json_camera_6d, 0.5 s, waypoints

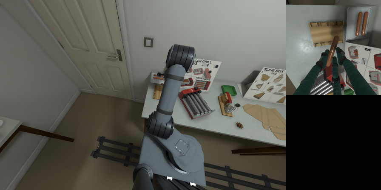R 224 -84 864, 11 34 93, -45 -82 35, 30. Base. Camera 1676, 0 -54 -84
{"arm": {"position": [0.224, -0.084, 0.864], "rotation": [-0.887, 0.456, -0.066, -0.449, -0.821, 0.353], "gripper": 0.030}, "base": [0.000, 0.000, 0.000]}

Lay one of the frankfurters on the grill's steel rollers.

{"arm": {"position": [0.380, 0.001, 0.786], "rotation": [-0.990, 0.026, 0.139, 0.043, -0.883, 0.468], "gripper": 0.024}, "base": [0.000, 0.000, 0.000]}
